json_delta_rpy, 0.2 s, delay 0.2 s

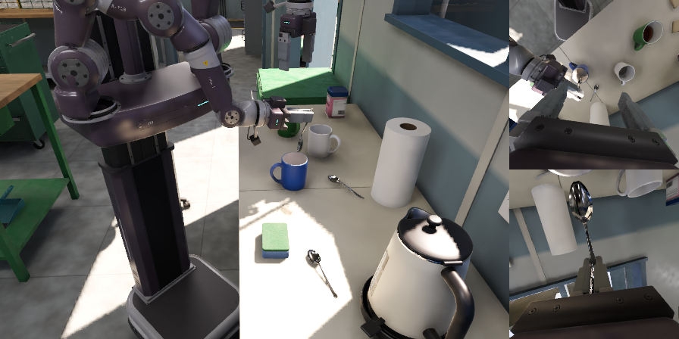R 366 257 234, 50 85 -18, -86 51 1, 8. L 289 297 360, 0 0 -100, 0 100 0, 94. Camera 862 -491 641, -57 61 -55, 74 68 -1

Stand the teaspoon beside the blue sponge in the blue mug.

{"right": {"position": {"x": -0.1, "y": 0.0, "z": -28.0}, "grip": 0.00}}
